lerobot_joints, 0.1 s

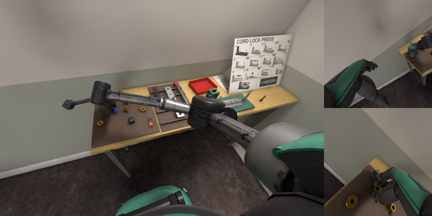R joints 66 7 -73 81 24 -76 61, 558 93 22, 0 0 -100, 99 14 0, 13, tips 15 33 124, 24 60 125, 6 60 125, -10 40 64, -21 39 58. L joints 94 101 -41 129 101 -91 32, 351 349 370, 0 0 -100, -100 0 0, 96, tips 15 12 123, 21 -106 124, 4 -106 125, -13 -107 122, -28 -104 102. Torso joints 221. Base. Head -18 42. Camera 144 -26 480, 60 -23 -77, -31 -95 5
{"right_j1.pos": 66.3, "right_j2.pos": 7.3, "right_j3.pos": -73.1, "right_j4.pos": 81.0, "right_j5.pos": 24.0, "right_j6.pos": -76.4, "right_j7.pos": 61.4, "right_grip.pos": 13, "right_thumb_x.pos": 15.3, "right_thumb_y.pos": 32.6, "right_thumb_z.pos": 124.1, "right_index_x.pos": 23.8, "right_index_y.pos": 60.2, "right_index_z.pos": 125.2, "right_middle_x.pos": 6.3, "right_middle_y.pos": 60.0, "right_middle_z.pos": 125.3, "right_ring_x.pos": -10.2, "right_ring_y.pos": 39.9, "right_ring_z.pos": 63.8, "right_little_x.pos": -21.0, "right_little_y.pos": 38.5, "right_little_z.pos": 57.6, "left_j1.pos": 93.9, "left_j2.pos": 100.7, "left_j3.pos": -40.9, "left_j4.pos": 129.0, "left_j5.pos": 100.6, "left_j6.pos": -91.5, "left_j7.pos": 31.7, "left_grip.pos": 100, "left_thumb_x.pos": 15.1, "left_thumb_y.pos": 12.0, "left_thumb_z.pos": 123.1, "left_index_x.pos": 21.1, "left_index_y.pos": -105.7, "left_index_z.pos": 124.2, "left_middle_x.pos": 4.0, "left_middle_y.pos": -106.2, "left_middle_z.pos": 125.3, "left_ring_x.pos": -12.5, "left_ring_y.pos": -106.9, "left_ring_z.pos": 121.5, "left_little_x.pos": -28.1, "left_little_y.pos": -104.4, "left_little_z.pos": 102.2, "t1.pos": 221.2, "forward.pos": 0.0, "left.pos": 0.0, "turn_left.pos": 0.0, "pan.pos": -18.0, "tilt.pos": 42.1}

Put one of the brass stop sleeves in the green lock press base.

{"right_j1.pos": 68.7, "right_j2.pos": 8.4, "right_j3.pos": -72.1, "right_j4.pos": 84.1, "right_j5.pos": 26.3, "right_j6.pos": -79.6, "right_j7.pos": 61.1, "right_grip.pos": 0, "right_thumb_x.pos": 15.3, "right_thumb_y.pos": 39.6, "right_thumb_z.pos": 122.1, "right_index_x.pos": 22.8, "right_index_y.pos": 55.2, "right_index_z.pos": 124.2, "right_middle_x.pos": 6.2, "right_middle_y.pos": 55.6, "right_middle_z.pos": 124.5, "right_ring_x.pos": -10.2, "right_ring_y.pos": 39.9, "right_ring_z.pos": 60.8, "right_little_x.pos": -20.0, "right_little_y.pos": 38.5, "right_little_z.pos": 54.7, "left_j1.pos": 94.0, "left_j2.pos": 100.6, "left_j3.pos": -40.8, "left_j4.pos": 128.9, "left_j5.pos": 100.7, "left_j6.pos": -91.6, "left_j7.pos": 31.7, "left_grip.pos": 100, "left_thumb_x.pos": 15.1, "left_thumb_y.pos": 12.0, "left_thumb_z.pos": 123.1, "left_index_x.pos": 21.1, "left_index_y.pos": -105.7, "left_index_z.pos": 124.2, "left_middle_x.pos": 4.0, "left_middle_y.pos": -106.2, "left_middle_z.pos": 125.3, "left_ring_x.pos": -12.5, "left_ring_y.pos": -106.9, "left_ring_z.pos": 121.5, "left_little_x.pos": -28.1, "left_little_y.pos": -104.4, "left_little_z.pos": 102.2, "t1.pos": 220.6, "forward.pos": 0.2, "left.pos": 0.0, "turn_left.pos": 0.0, "pan.pos": -18.0, "tilt.pos": 42.0}
